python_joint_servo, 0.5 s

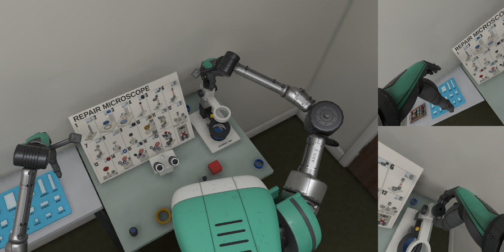R joints 138 51 -119 86 87 -64 44, 644 -299 237, -2 0 -100, 99 -16 -1, 42, tips 15 18 125, 24 75 126, 6 75 125, -10 40 64, -21 39 57. L joints 103 61 -51 101 75 -99 33, 540 296 341, 0 0 -100, -100 0 0, 96, tips 15 12 123, 21 -106 124, 4 -106 125, -13 -107 122, -28 -104 102. Torso joints 177. Base. Camera -44 184 1229, 47 -27 -84, -48 -88 2
right.servo_j([2.406, 0.898, -2.083, 1.505, 1.517, -1.116, 0.765])
right.gripper.move(0.042)
right.move_thumb(0.015, 0.018, 0.125)
right.move_index(0.024, 0.075, 0.126)
right.move_middle(0.006, 0.075, 0.125)
right.move_ring(-0.010, 0.040, 0.064)
right.move_little(-0.021, 0.039, 0.057)
left.servo_j([1.796, 1.066, -0.898, 1.766, 1.305, -1.723, 0.580])
left.gripper.move(0.096)
left.move_thumb(0.015, 0.012, 0.123)
left.move_index(0.021, -0.106, 0.124)
left.move_middle(0.004, -0.106, 0.125)
left.move_ring(-0.013, -0.107, 0.122)
left.move_little(-0.028, -0.104, 0.102)
torso.move(0.177)
base.move(0.000, 0.000, 0.000)

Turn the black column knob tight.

right.servo_j([2.127, 0.884, -1.759, 1.111, 2.115, -1.223, -0.667])
right.move_thumb(0.014, 0.018, 0.125)
right.move_middle(0.006, 0.074, 0.125)
right.move_ring(-0.010, 0.040, 0.065)
right.move_little(-0.021, 0.039, 0.059)
left.servo_j([1.794, 1.067, -0.899, 1.767, 1.304, -1.721, 0.580])
